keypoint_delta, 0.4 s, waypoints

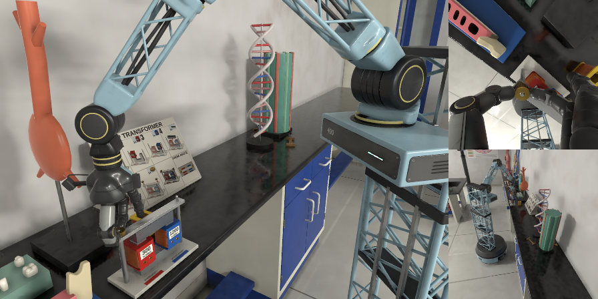R -261 436 632, 0 100 0, -5 0 100, 25, tips 0 -27 158, 30 94 176, 0 21 160, -30 98 175. Base. Camera 594, -1 34 94, 100 2 0

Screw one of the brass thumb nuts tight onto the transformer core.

R500500500510501496489501502t500497500i500501499m500502500r500500500 B500500500
